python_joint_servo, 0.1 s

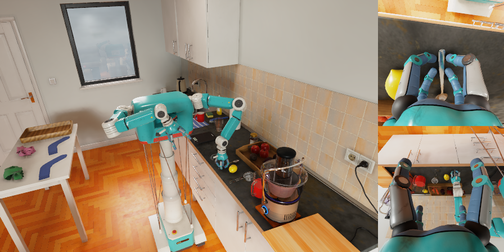R joints 90 39 -58 96 104 -80 -57, 433 -6 394, 1 43 -90, -70 65 31, 126, tips 0 -73 123, 72 0 123, 0 72 123, -72 0 123. L joints 75 66 -123 118 -121 43 -48, 305 345 13, -1 3 -100, -62 -78 -2, 30, tips 0 22 123, 21 0 123, 0 -21 123, -21 0 123. Torso joints 609. Base. Camera 1600 -344 1046, -86 29 -43, 35 93 -6
right.servo_j([1.570, 0.682, -1.010, 1.672, 1.807, -1.398, -0.998])
right.gripper.move(0.126)
right.move_thumb(0.000, -0.073, 0.123)
right.move_index(0.072, 0.000, 0.123)
right.move_middle(0.000, 0.072, 0.123)
right.move_ring(-0.072, 0.000, 0.123)
left.servo_j([1.308, 1.149, -2.155, 2.060, -2.114, 0.743, -0.840])
left.gripper.move(0.030)
left.move_thumb(0.000, 0.022, 0.123)
left.move_index(0.021, 0.000, 0.123)
left.move_middle(0.000, -0.021, 0.123)
left.move_ring(-0.021, 0.000, 0.123)
torso.move(0.609)
base.move(0.000, 0.000, 0.000)

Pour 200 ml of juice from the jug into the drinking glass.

left.servo_j([1.308, 1.148, -2.155, 2.058, -2.112, 0.742, -0.841])
left.gripper.move(0.033)
left.move_thumb(0.000, 0.024, 0.123)
left.move_index(0.024, 0.000, 0.123)
left.move_middle(0.000, -0.024, 0.123)
left.move_ring(-0.024, 0.000, 0.124)
